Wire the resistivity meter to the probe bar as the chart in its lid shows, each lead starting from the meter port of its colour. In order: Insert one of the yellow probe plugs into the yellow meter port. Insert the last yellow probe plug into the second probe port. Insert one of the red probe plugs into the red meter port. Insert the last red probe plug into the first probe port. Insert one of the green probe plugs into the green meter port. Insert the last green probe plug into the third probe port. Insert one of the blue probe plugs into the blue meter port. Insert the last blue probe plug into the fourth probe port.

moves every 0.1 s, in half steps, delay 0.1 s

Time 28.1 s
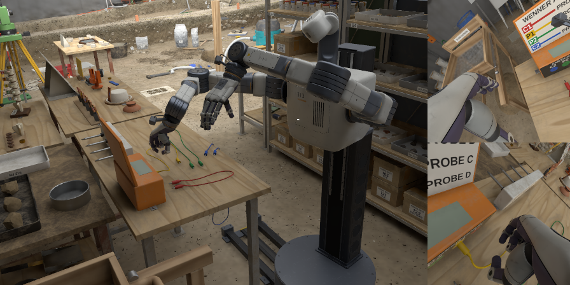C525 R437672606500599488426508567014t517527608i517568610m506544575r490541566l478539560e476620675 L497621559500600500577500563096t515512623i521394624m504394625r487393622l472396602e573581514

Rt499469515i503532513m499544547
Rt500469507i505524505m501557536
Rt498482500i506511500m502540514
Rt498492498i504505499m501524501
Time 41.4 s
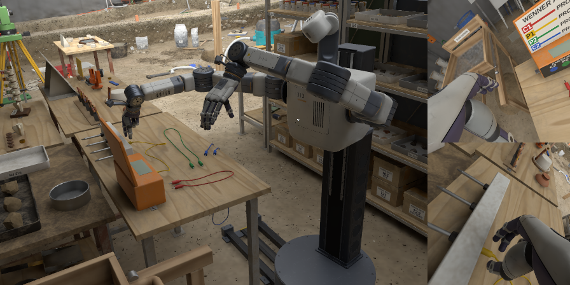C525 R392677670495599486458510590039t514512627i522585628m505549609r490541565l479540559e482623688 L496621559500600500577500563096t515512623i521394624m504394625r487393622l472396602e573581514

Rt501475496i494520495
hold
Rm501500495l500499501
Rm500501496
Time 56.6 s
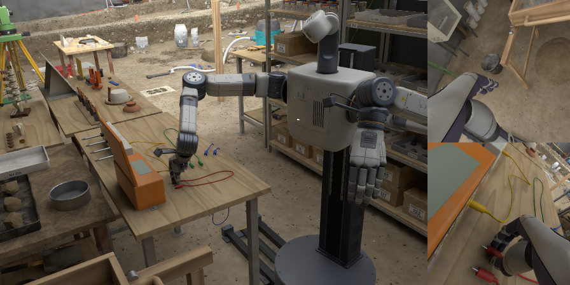C525 R451694592493600498463500593012t515531625i524559626m506558626r490541566l478539559e473617645 L579630462498599516531485594096t515512623i521394624m504394625r487393622l472396602e663612486

Rt502524491i498488496m499492495r500500497l501500497
Rt503530487i497485494m499488493
R500500500i497485494r500500497l501500497
R500492500t504527489m500488494r500500497l501500498
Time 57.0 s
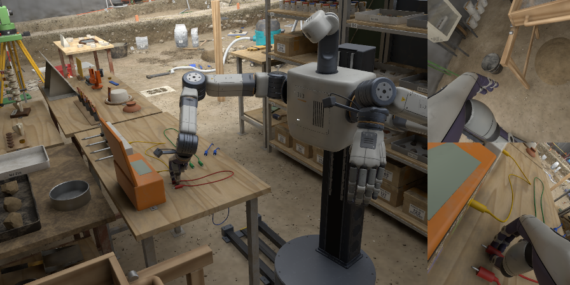C525 R451694592493600497463500593007t515535624i523557625m506558624r490541563l479539556e473617645 L578630461498599516531485594096t515512623i521394624m504394625r487393622l472396602e663612486

R500478503l500500498
R500462506499500499500r500500497l500500498
R502450513497498497500
R498440523494496497500r500501497l500501498e504464542
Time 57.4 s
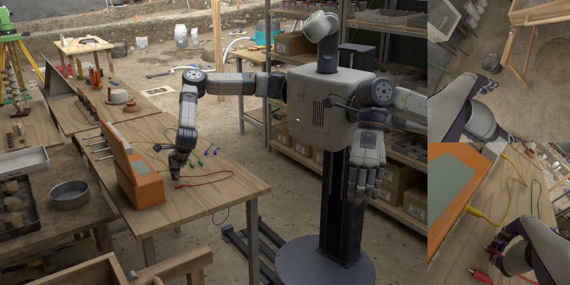C525 R451687593494600496462501593007t515535624i523557625m507557624r490540559l479539554e473614648 L578630461498599516531485594096t515512623i521394624m504394625r487393622l472396602e663612486

R493440537491496497500
R487450554487494493500
R484470567483492492500r499501498l500501499
R477494571483490492500
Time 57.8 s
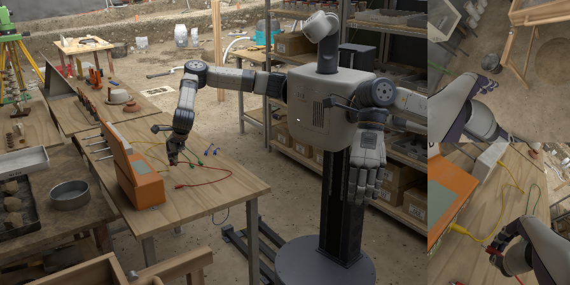C525 R449677603498599487459511590007t515535624i523557625m507557624r490541557l479540552e475609665 L578630461498599516531485594096t515512623i521394624m504394625r487393622l472396602e663612486

R474516566483490492500
R475530553487492493500
R480534536491496495500
R486530520494498497500
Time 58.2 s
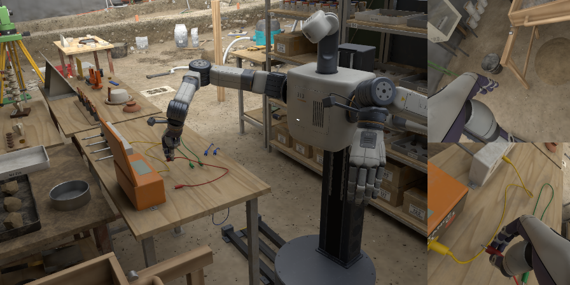C525 R444682615505597477454523586007t515535624i523557625m507557624r490542556l478541551e479614681 L578630462498599516531485594096t515512623i521394624m504394625r487393622l472396602e663612486

R492520512496498499500
R496512507
hold
R499502501
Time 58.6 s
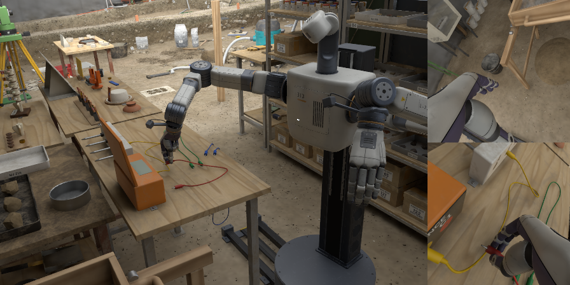C525 R443685616506597475454525585007t515535624i523557625m507557624r490542556l478541551e479615683 L578630461498599516531485594096t515512623i521394624m504394625r487393622l472396602e663612486

L500500500
hold
hold
R476500485500502500500e492492479
R452498472499502501500e486488459
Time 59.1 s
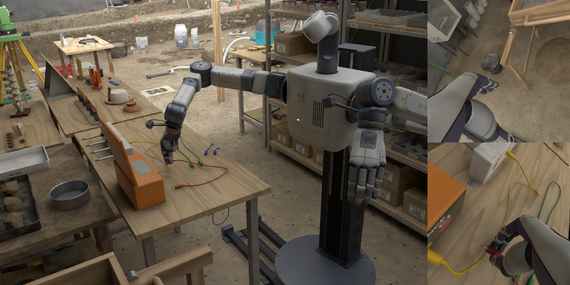C525 R441685616505597475454525585007t515535624i523557625m507557624r490542556l478541551e479615681 L578630462498599516531485594096t515512623i521394624m504394625r487393622l472396602e663612486

R444498466499502501500
R450500472
R461500480
R471498487
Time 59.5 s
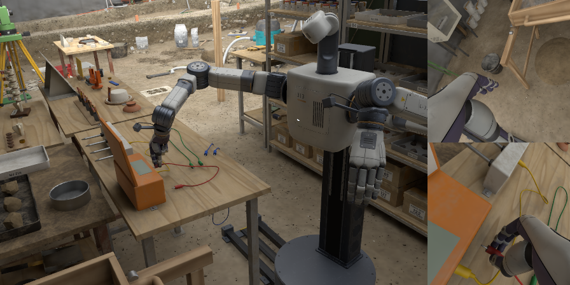C525 R431685609505597475455525586007t515535624i523557625m507557624r490542556l478541551e476614672 L578630461498599516531485594096t515512623i521394624m504394625r487393622l472396602e663612486

R480500489
R484500491
R487500490
R486500492500502503500
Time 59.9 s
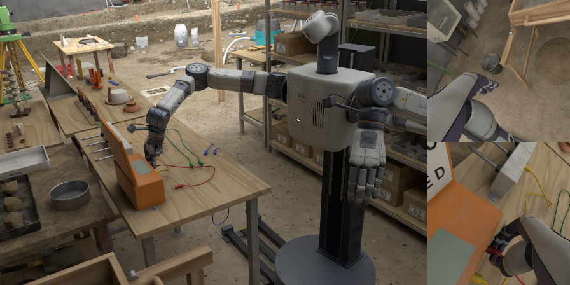C525 R427685607505597475455525586007t515535624i523557625m507557624r490542556l478541551e475615669 L578630461498599516531485594096t515512623i521394624m504394625r487393622l472396602e663612486

R486500489499506501500
R485498486499510501500
R488500486499510501500
R491500486i498484493m499488495r500501499l500501499
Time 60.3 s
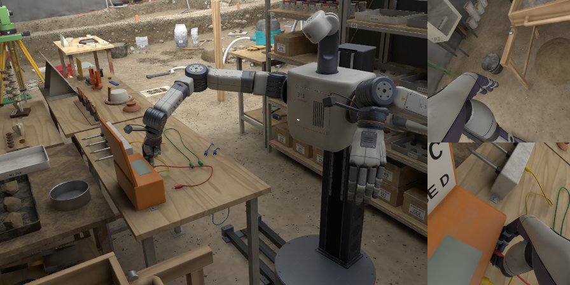C525 R425685606503597474460525588007t513535624i523557625m507558624r490542556l478541551e474615666 L579630462498599516531485594096t515512623i521394624m504394625r487393622l472396602e663612486

R491500489499504501500
R490502490
R490500493
R490498493497500503500
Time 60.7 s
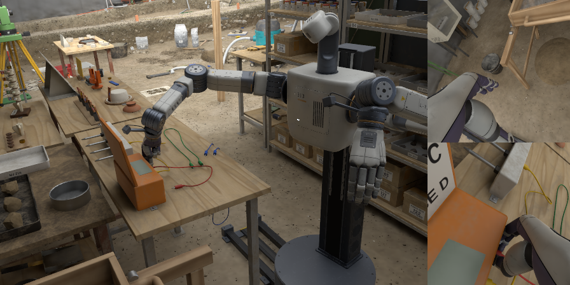C525 R424685606502597474462525589007t513535624i524557625m507558625r490543556l478542551e474615665 L579630462498599516531485594096t515512623i521394624m504394625r487393622l472396602e663612486

R491498492
R493498487t507526489m498487493
R491500483499500501500
R490500482499502501500
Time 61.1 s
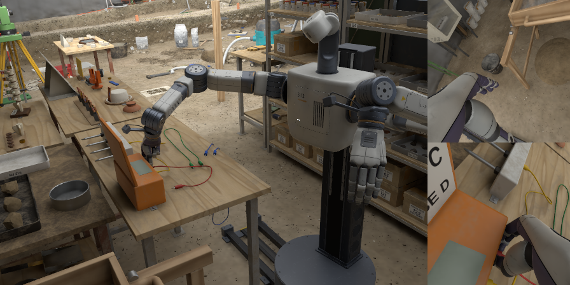C525 R424685606502597474462525589007t512535623i524556625m506559625r490543556l478542551e474615664 L579629462498599516531485594096t515512623i521394624m504394625r487393622l472396602e663612486

R487500485497504503500t509526489
R485500486497504503500t507527488i497486494
hold
R488498486
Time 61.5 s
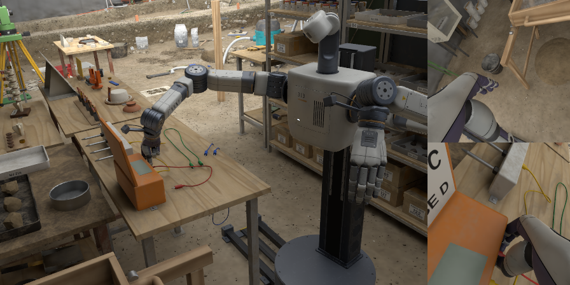C525 R423685606501597474465524590007t510536623i524556625m505559625r490543556l478542551e474615663 L579629462497599516531485594096t515512623i521394624m504394625r487393622l472396602e663612486

R496498493499488501500
R503500500500478500500
R504500501
R503500500499494499500t506527488m500488494
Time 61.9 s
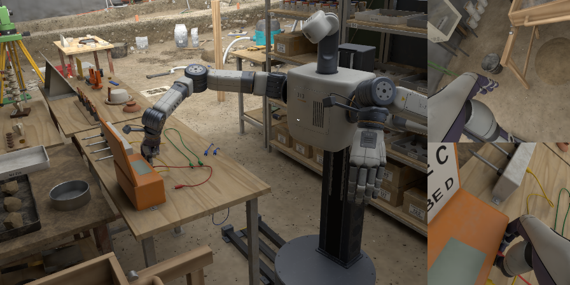C525 R424685606503597475457524587007t512535624i524557625m505558625r490543556l478542551e474615666 L578630461498599516531485594096t515512623i521394624m504394625r487393622l472396602e663612486

R501500499e501490501
R501500499500498500500e500492497
hold
Rt503521492i497489496m500491496
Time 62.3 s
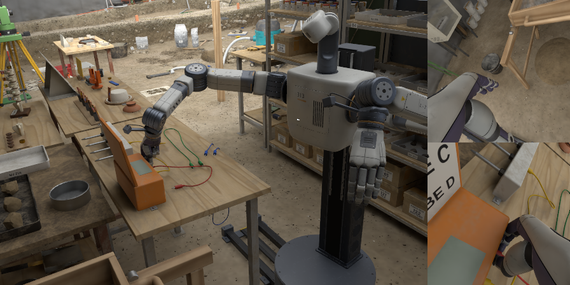C525 R424685606503597474456524587007t513535623i524557625m506558625r490543556l478542551e475614666 L578630461498599516531485594096t515512623i521394624m504394625r487393622l472396602e663612486

Rt501507498i499496499m500497499
Rt500499500i500501500m500501500
Rt500497500i500503500m499503500
Rt500495500i500505500m500505500
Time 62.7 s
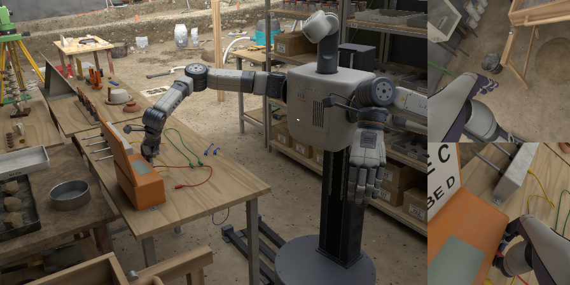C525 R424685606504597474456525586011t513533624i524559626m506561625r490543556l478542551e475614666 L578630461498599516531485594096t515512623i521394624m504394625r487393622l472396602e663612486

Rt501492500i500509499m500508499r500499504l501498504
Rt502494500i500508499m500505500l500499503
Rt502497500i500504500r500498506l501498506
R500498500l500499503
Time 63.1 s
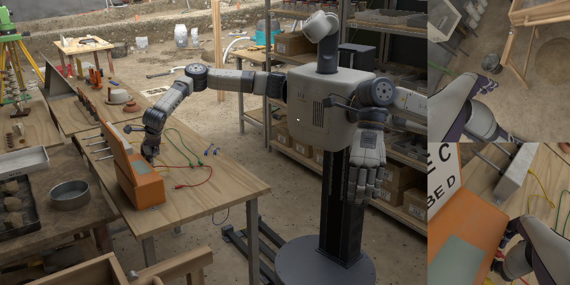C525 R424685606504597474456525586026t514526624i524568625m506567625r490541560l478540554e475614666 L578630461498599516531485594096t515512623i521394624m504394625r487393622l472396602e663612486

R501492501r500500502
R506486500r500500502l500500502
R517476497503502500500r500500502
R532468492504502501500r500500502
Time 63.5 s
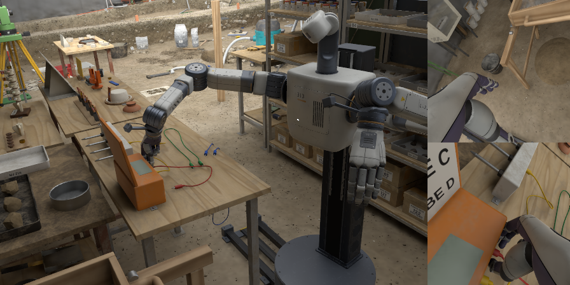C525 R426682606504597475456524587026t515526624i524567625m506567625r490540564l478539558e475613667 L578630461498599516531485594096t515512623i521394624m504394625r487393622l472396602e663612486

R549466480506502503500r500500502l501500502
R563468468510504504500t500500501r500500502
R569480453514504505500
R569494439514504505500e494484431
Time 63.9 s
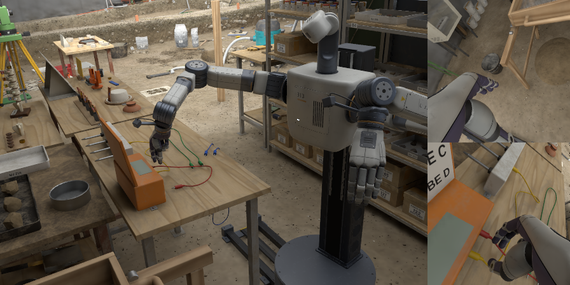C525 R438676599500598482458516589026t514526625i524567625m506567625r490541566l479539560e475610662 L578630462498599516531485594096t515512623i521394624m504394625r487393622l472396602e663612486

R563514430514506505500e495490415
R556526432514506505500
R551536441516506504500
R547538451511504502500
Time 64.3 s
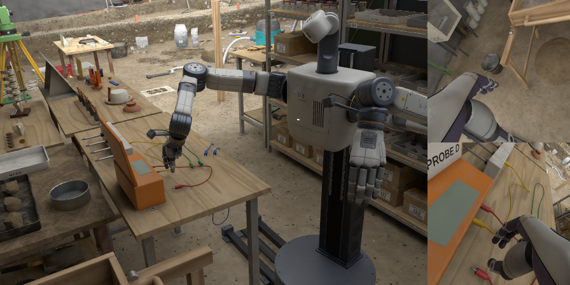C525 R451680586495600493461505592026t514526625i524567625m506567625r490541566l479539560e474610644 L578630461498599516531485594096t515512623i521394624m504394625r487393622l472396602e663612486

R536530468507502501500
R523520481504502501500
R512512490
R505506494
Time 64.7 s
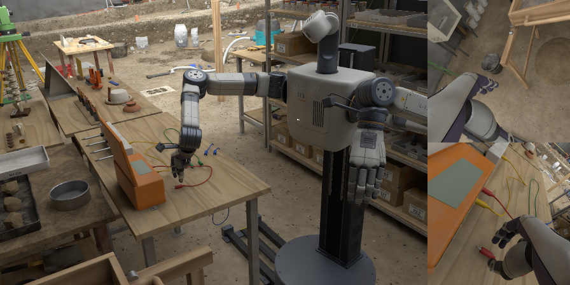C525 R456685581494600497463500593026t514526625i524567625m506567625r490541566l479539560e474613636 L578630461498599516531485594096t515512623i521394624m504394625r487393622l472396602e663612486

R503502497500500500500
hold
hold
hold
R493516510500504500500
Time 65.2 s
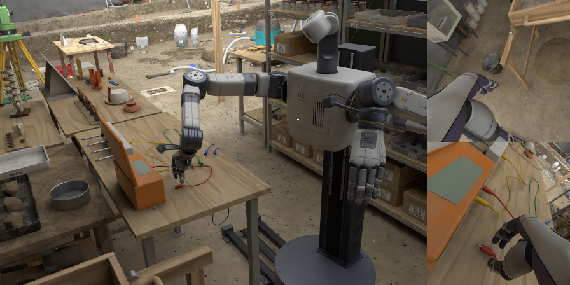C525 R457685580494600497463500593026t514526625i524567625m506567625r490541566l479539560e474613635 L578630461498599516531485594096t515512623i521394624m504394625r487393622l472396602e663612486

R488532516500508500500
R490536513e499514499
R497530503e500510494
R501522499e500510494
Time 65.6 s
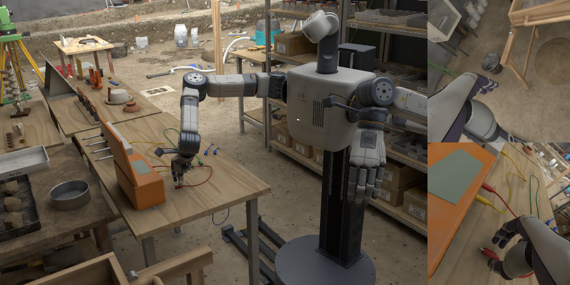C525 R455692583494600497466500594026t514526625i524567625m506567625r490541566l479539560e474616636 L578630462498599516531485594096t515512623i521394624m504394625r487393622l472396602e663612486

R501516499e500510494
R500512500e500506497
hold
R500504500
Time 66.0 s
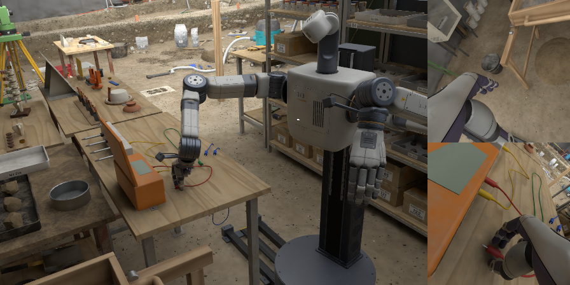C525 R455694582494600497466500594026t514526625i524567625m506567625r490541566l479539560e474617635 L578630461498599516531485594096t515512623i521394624m504394625r487393622l472396602e664612486

hold
Rt501501499
hold
Rt501506500i500495500m500496501
R500504500t500504500
Rt500504500i500495500
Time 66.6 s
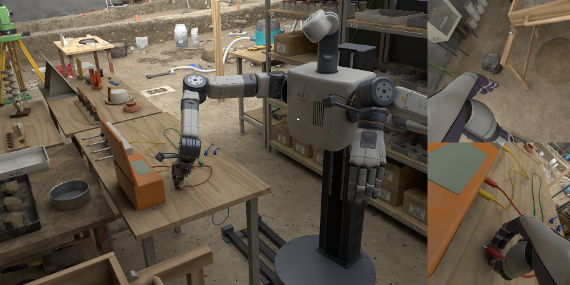C525 R455694583493600498466500594018t515531624i524564625m506565625r490541566l479539560e474617635 L579630462498599516531485594096t515512623i521394624m504394625r487393622l472396602e664612486

Rt500504500i500495500m500495500
Ri500495500m500495500
Rt500504500i500495500m500495500
Rt500499500i499499500m500496500
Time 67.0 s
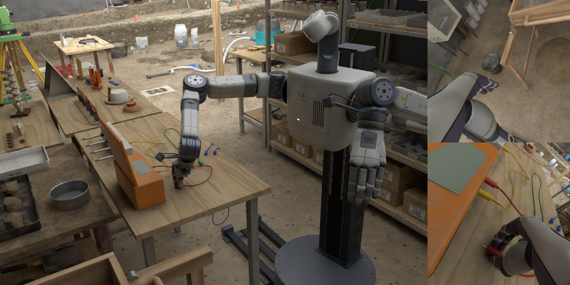C525 R455694583493600498466500594011t515533625i524559626m506560625r490541566l479539560e474617635 L579630462498599516531485594096t515512623i521394624m504394625r487393622l472396602e664612486

Rt500505499i499497499m500499500
Rt501516494i498492497m500494497r500500498l500500498
Rt503527489i498487495m499490495r500500497
Rt503529487i497485494m499488494r500500497l501500497
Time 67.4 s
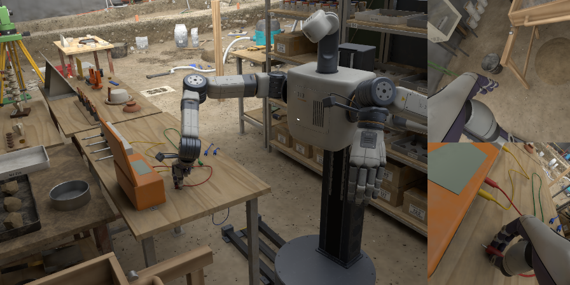C525 R455695583493600498466500594008t515535624i524558625m506559625r490541564l478539558e474617635 L578630461498599516531485594096t515512623i521394624m504394625r487393622l472396602e664612486

R500496500t503527488r500500497
R499486501m500487494r500500497l501501498
R499468504r500500497l501500498
R502452510r500500497l500500498
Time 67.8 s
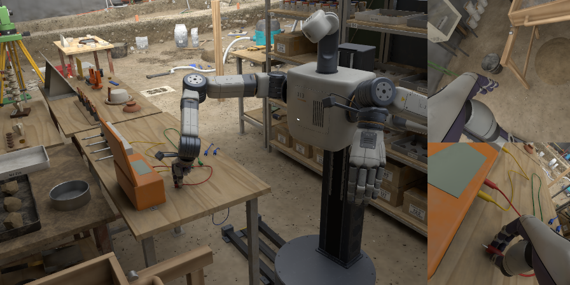C525 R455691583494600497466500594007t515536624i523558625m507559625r490541561l479540555e474616636 L578630461498599516531485594096t515512623i521394624m504394625r487393622l472396602e664612486

R501440520
R495438534499500499500i498484494r500501497l500500498e503450541
R489448553496498499500e505446559
R482460568494496497500i497485494l500501498e504462581
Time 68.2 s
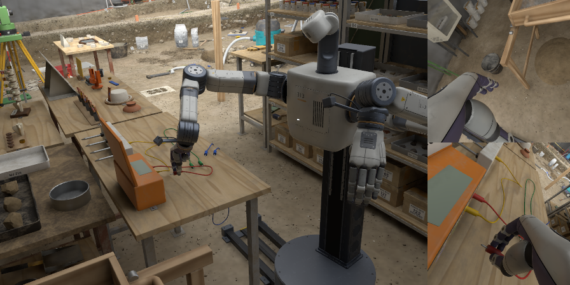C525 R454679590494600496465502594007t515536624i525557626m508559625r490541558l479540553e474607645 L578630461498599516531485594096t515512623i521394624m504394625r487393622l472396602e663612486

R473474584493496496500
R465484593493496496500r500501499
R458494595494494497500
R455498592494494497500r499501499l500501499
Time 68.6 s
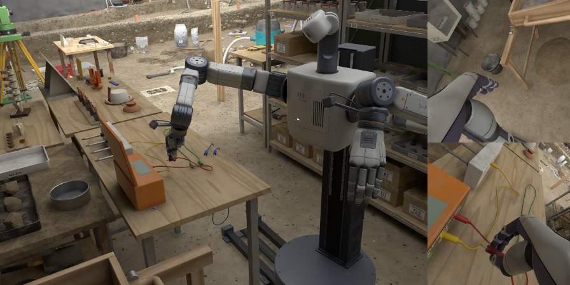C525 R447675609497599490462508592007t515536624i524558626m508559625r490542557l478541552e476606667 L578630462498599516531485594096t515512623i521394624m504394625r487393622l472396602e664612486

R453500593493494496500
R452500595491494497500
R450502593491496497500
R450500593493496496500
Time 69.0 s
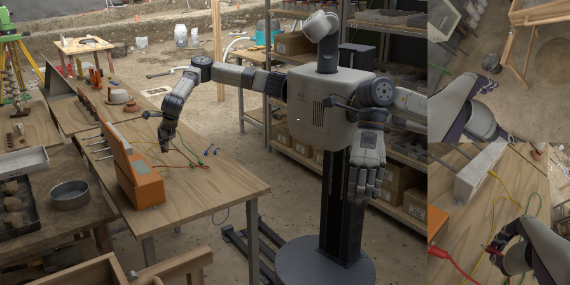C525 R437675629500599484459515590007t515536624i523558626m508559625r490542556l478542551e482611687 L578630462498599516531485594096t515512623i521394624m504394625r487393622l472396602e664612486

R452500592494494497500
R455504589493494499500
R456512582493496499500
R458522576494496497500
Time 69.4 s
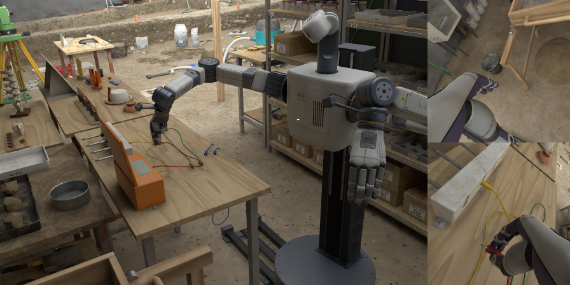C525 R427676648503598478456521587007t515536624i523558626m508559625r489542556l478542551e489616700 L578630461498599516531485594096t515512623i521394624m504394625r487393622l472396602e664612486

R464532562496496499500
R470536549496498499500
R480532533
R485522522499500499500
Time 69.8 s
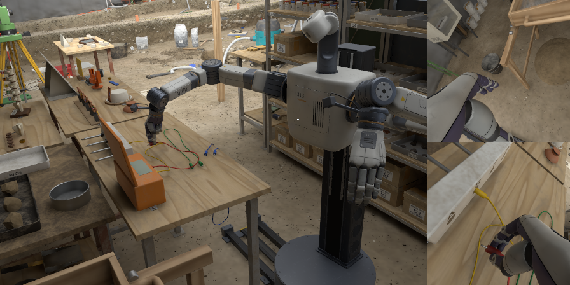C525 R421683659505597476454524586007t515536624i523558626m508559625r489542556l478542551e492619704 L578630461498599516531485594096t515512623i521394624m504394625r487393622l472396602e664612486

R492514512
R496506504
R499502501t504527489m498486493r500501500
hold
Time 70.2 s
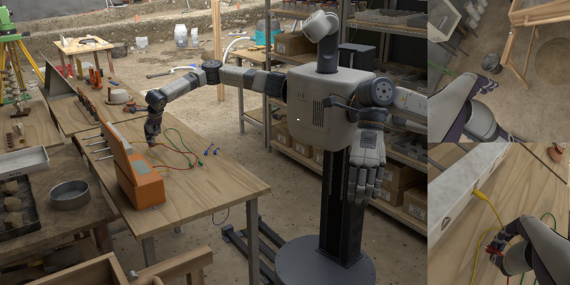C525 R419685660506597475454525586007t515536624i523558626m508559625r490542556l478542551e492620704 L578630461498599516531485594096t515512623i521394624m504394625r487393622l472396602e664612486

hold
R476500485500504500500e482482472
R451500470500508500500
R442496465
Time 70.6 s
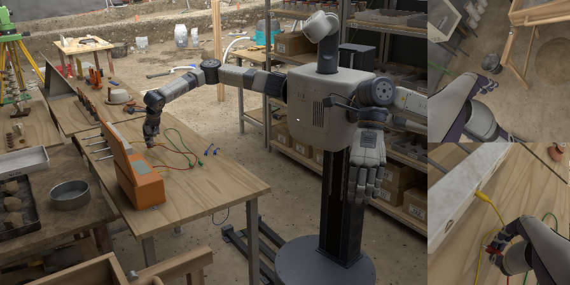C525 R414685657505597475457525587007t516535624i523558626m507558625r490543556l478542551e488617698 L579630462498599516531485594096t515512623i521394624m504394625r487393622l472396602e663612486

R451502470
R463500481
R473500485
R480500489
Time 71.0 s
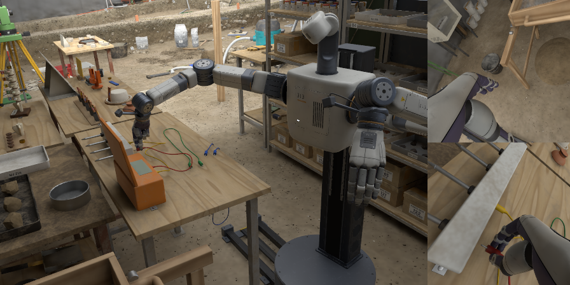C525 R406685653505597475458525587007t516535624i523558626m507558625r490543556l478542551e482615688 L578630462498599516531485594096t515512623i521394624m504394625r487393622l472396602e663612486

R484500491
R486500492
R486498489
R484498488499506501500
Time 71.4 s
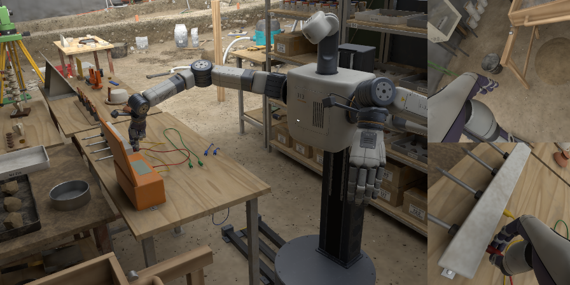C525 R403685651505597475458525587007t515535624i523558626m507558625r490543556l478542551e480615684 L578630462498599516531485594096t515512623i521394624m504394625r487393622l472396602e663612486

R484500485497510503500
R487502482499508501500t506527488i498486494
R490498482499506501500
R488500483
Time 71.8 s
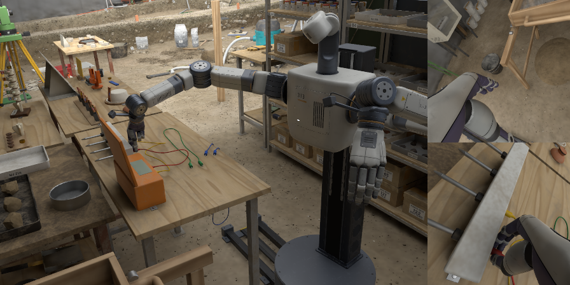C525 R401685650504597475464525590007t513536624i524557625m507559625r490543556l478542551e479616681 L579629462498599516531485594096t515512623i521394624m504394625r487393622l472396602e663612486

R488502486
R487500488499500504500t505527488i497486494m498488494
R486498489
R485498486
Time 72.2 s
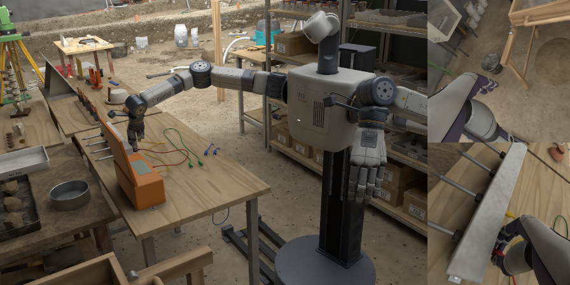C525 R401685650502597475464524590007t510536623i523557625m506559625r490543556l478542551e479616681 L579629462497599516531485594096t515512623i521394624m504394625r487393622l472396602e663612486

R488498481
R489500479499500501500
R488502478497502503500
R485500478497502503500
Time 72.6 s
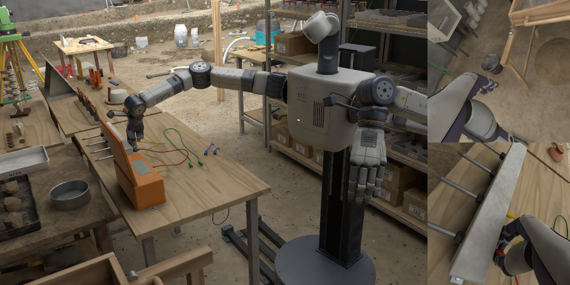C525 R400685649502597475466524591006t508537623i523558625m506560625r490543556l478542551e478616679 L579629462497599516531486594096t515512623i521394624m504394625r487393622l472396602e663612486

R484498479
R485498481497500500500
R491498483
R498500493499488501500
